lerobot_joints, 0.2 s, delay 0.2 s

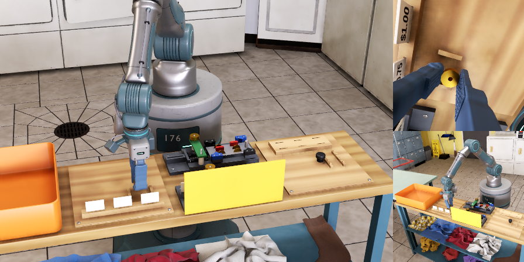R joints 13 38 95 -2 50 -111, 583 -138 838, -6 -1 -100, -98 -16 7, 25. Torso joints 93. Base. Camera 1927 -116 1725, -87 9 -48, 10 99 0
{"j1.pos": 13.3, "j2.pos": 37.8, "j3.pos": 95.2, "j4.pos": -2.2, "j5.pos": 50.2, "j6.pos": -111.1, "grip.pos": 28, "t1.pos": 92.6, "forward.pos": 0.0, "left.pos": 0.0, "turn_left.pos": 0.0}

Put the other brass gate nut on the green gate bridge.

{"j1.pos": 7.9, "j2.pos": 28.2, "j3.pos": 101.3, "j4.pos": -3.5, "j5.pos": 53.3, "j6.pos": -131.9, "grip.pos": 0, "t1.pos": 92.6, "forward.pos": 0.0, "left.pos": -0.1, "turn_left.pos": 0.0}
